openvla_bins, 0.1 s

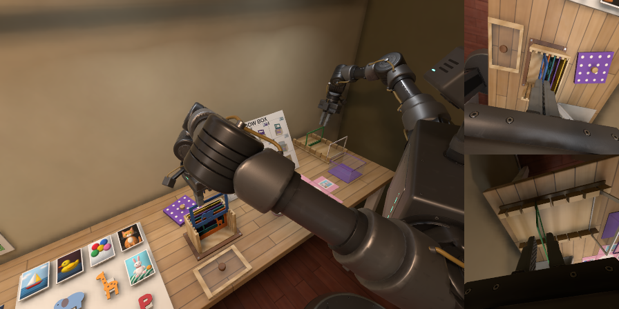R 509 -173 1289, -20 90 40, 54 44 -72, 18. L -103 148 731, 5 83 55, -55 -44 71, 1. Base. Camera 721, -5 -83 -55

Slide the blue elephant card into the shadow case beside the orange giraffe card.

128 131 130 128 128 128 42 129 138 135 128 128 128 0 128 128 128
